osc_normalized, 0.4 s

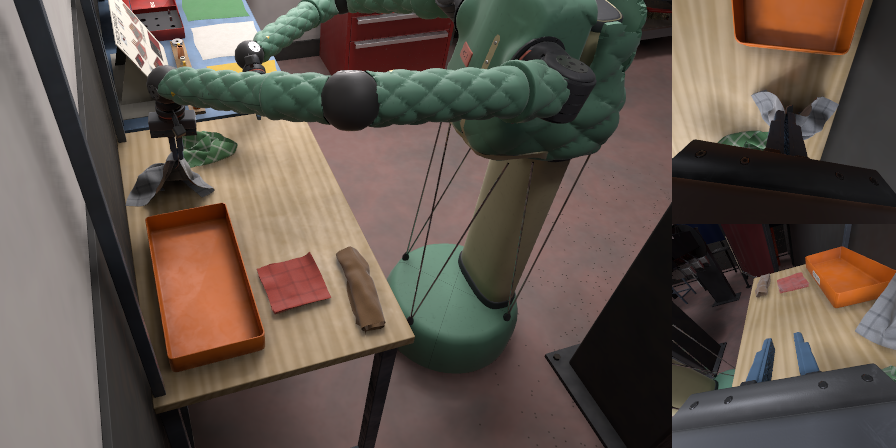R 679 -208 1005, 0 93 -38, 100 0 0, 28. L 943 -63 1024, 1 0 -100, 99 -12 1, 3. Base. Camera 967 1176 2011, -25 -65 -72, -95 31 5

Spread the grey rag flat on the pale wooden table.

[0.000, 0.000, 0.000, 0.000, 0.000, 0.000, 0.49, -0.154, -0.006, 0.277, 0.000, -0.001, 0.033, 0.89, 0.000, 0.000, 0.000]
